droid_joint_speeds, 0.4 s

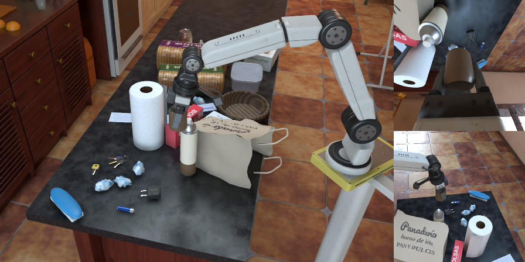R joints 31 23 87 0 58 2, 556 -273 263, 18 -12 -98, 54 84 0, 46. Camera 1001 512 929, -43 -66 -62, -85 53 3

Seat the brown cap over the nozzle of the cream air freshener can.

[0.24, -0.18, 0.24, 0.06, -0.07, -0.25, 0.40]
